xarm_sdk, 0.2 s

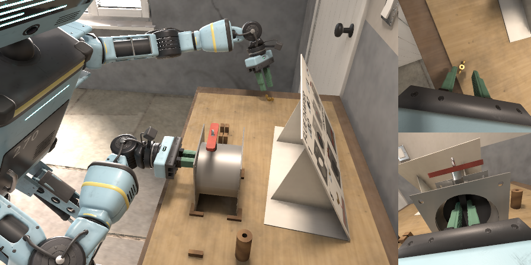R 569 23 117, 99 10 -1, 10 -99 0, 13. L 676 545 72, 38 -22 -90, -47 -88 2, 36. Base. Camera 704 -557 637, -21 78 -59, 97 25 -1
right.set_servo_cartesian([569.5, 22.7, 117.5, 179.1, -89.3, 6.7])
right.set_gripper_position(104)
left.set_servo_cartesian([676.3, 545.2, 71.9, 179.0, -25.7, -27.7])
left.set_gripper_position(275)
base.move(0.0, 0.0, 0.0)

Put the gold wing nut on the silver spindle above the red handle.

right.set_servo_cartesian([569.5, 22.7, 117.9, 184.0, -89.4, 1.9])
right.set_gripper_position(0)
left.set_servo_cartesian([677.5, 550.6, 70.6, 179.5, -25.5, -26.5])
